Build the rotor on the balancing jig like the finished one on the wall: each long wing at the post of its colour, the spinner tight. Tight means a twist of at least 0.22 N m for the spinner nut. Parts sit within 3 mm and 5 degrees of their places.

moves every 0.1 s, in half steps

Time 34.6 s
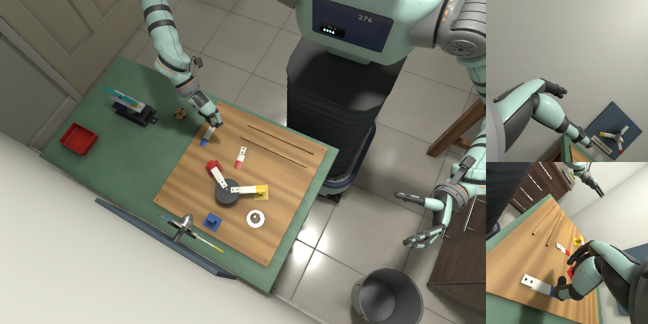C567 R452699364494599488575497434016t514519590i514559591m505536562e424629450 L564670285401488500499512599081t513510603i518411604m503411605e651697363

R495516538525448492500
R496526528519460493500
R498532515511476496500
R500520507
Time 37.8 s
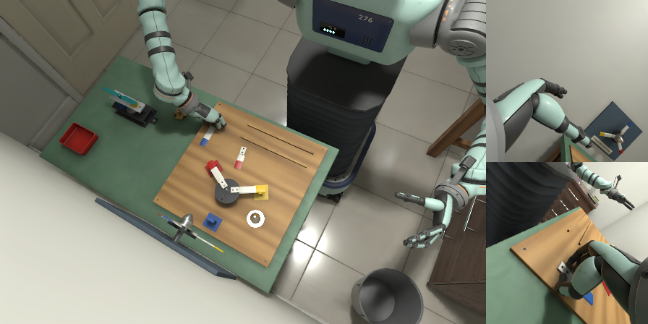C567 R451715369500600500590500455006t515525591i515551591m506536562e422641442 L564670285401488500499512599081t513510603i518411604m503411605e651697363

Rt500502499i500498499m500500499
Rt501505497i501495497m500500497
hold
Rt501506498i501494498m500500497
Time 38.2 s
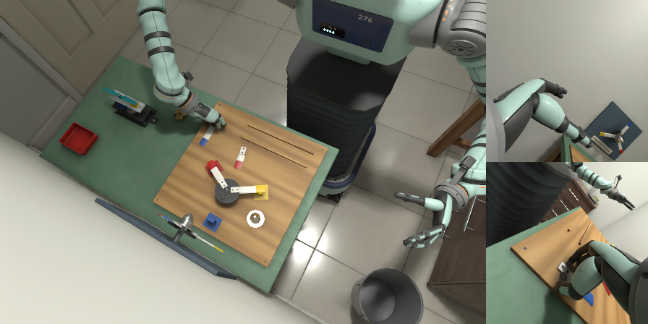C567 R451716369500600500590500455006t515526590i515551590m506536559e422641442 L564670285401488500499512599081t513510603i518411604m503411605e651697363

Rm500500497
hold
Rm500500497
hold
R501496502
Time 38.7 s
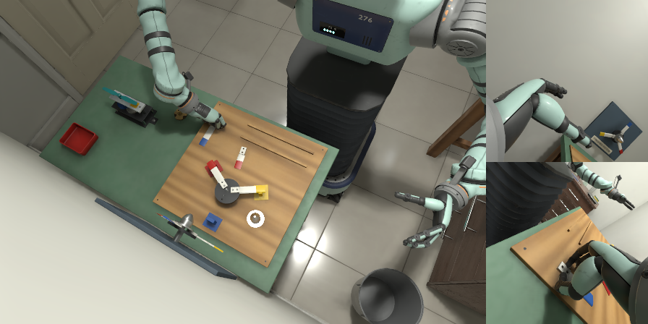C567 R451716369500600500590500455005t515526590i515550591m506536555e422641442 L564670285401488500499512599081t513510603i518411604m503411605e651697363

R501472502t500505498i501496498m500500498
R501446497t500504499i501496499
R504428476t500503499i501497499m500501498
R509424453i500497499m500501499
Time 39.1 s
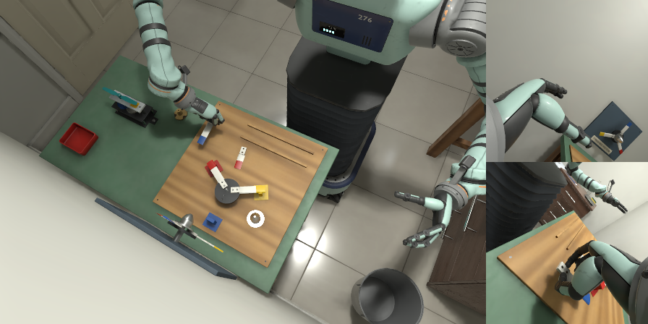C567 R451704365500600499590500455006t515526590i516550591m506537553e422636442 L564670285401488500498512599081t513510603i518411604m503411605e651697363

R512442427m500501500
R515466409t500502499i500498499m500500501
R517482401m500500502
R517490401500502500500e508522402
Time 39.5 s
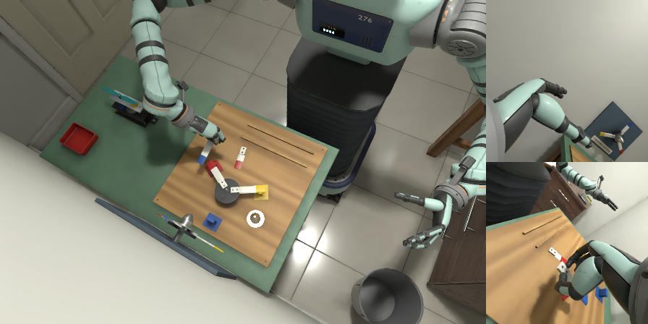C567 R455697345500600500590500456006t515526590i515550591m506537555e421640426 L564670284401489500498512599081t513510603i518411604m503411605e651697363

R517494401e516518402
R519496400m500500501e524520401
R519496400e533518403
R517498401e541516405
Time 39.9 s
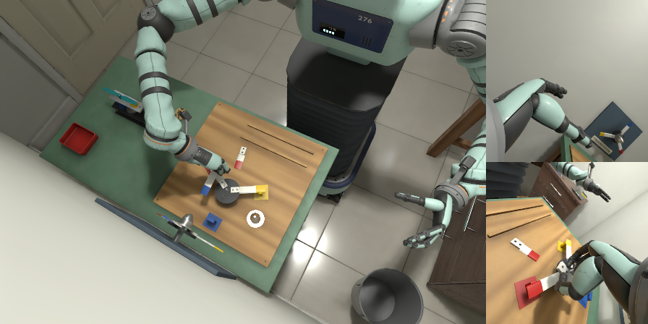C567 R458697322501600501589500455006t515526590i515550591m506537556e427644404 L564670284401488500498512599081t513510603i518411604m503411605e651697363

R514504407498502501500e546516409
R512512420
R508522448
R504530476
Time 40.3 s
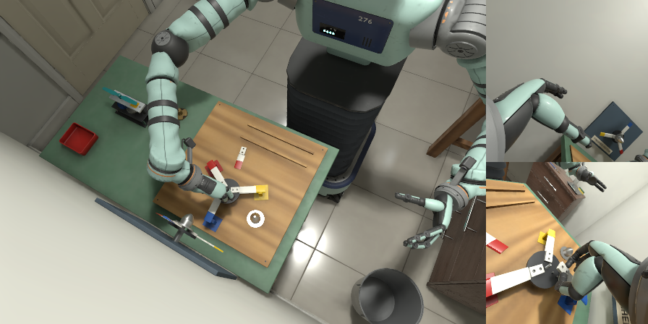C567 R461701307501600501589500455006t515526590i515550591m506537556e436647388 L564670284401488500498512599081t513510603i518411604m503411605e651697363

R501522495
hold
hold
hold
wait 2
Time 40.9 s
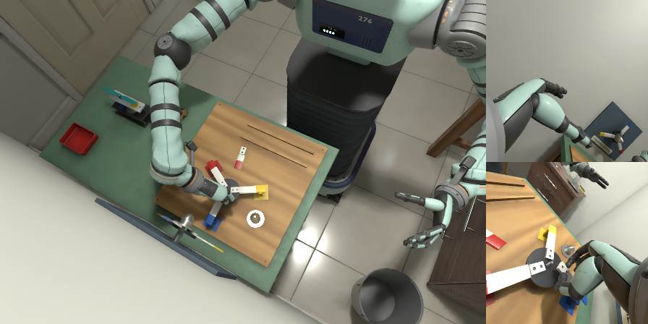C567 R461703307500600500589500455006t515526590i515550591m506537556e437649387 L564670284401488500498512599081t513510603i518411604m503411605e651697363

hold
R500496504
hold
hold
R500502504491502505500
